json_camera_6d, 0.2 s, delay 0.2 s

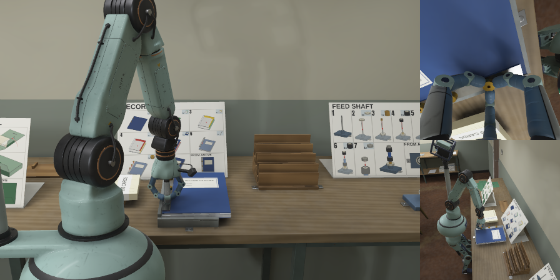R -137 193 1321, -1 94 34, -79 20 -58, 14, tips 0 -17 131, 12 7 132, -12 7 131. Base. Camera 683, 1 -94 -34
{"arm": {"position": [-0.137, 0.193, 1.321], "rotation": [0.617, 0.272, -0.739, -0.787, 0.203, -0.582], "gripper": 0.014, "thumb": [0.000, -0.017, 0.131], "index": [0.012, 0.007, 0.132], "middle": [-0.012, 0.007, 0.131]}, "base": [0.000, 0.000, 0.000]}

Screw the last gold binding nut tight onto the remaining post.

{"arm": {"position": [-0.137, 0.194, 1.323], "rotation": [-0.071, 0.343, -0.937, -0.997, -0.033, 0.064], "gripper": 0.000, "thumb": [0.000, -0.013, 0.129], "index": [0.005, 0.002, 0.127], "middle": [-0.005, 0.003, 0.127]}, "base": [0.000, 0.000, 0.000]}
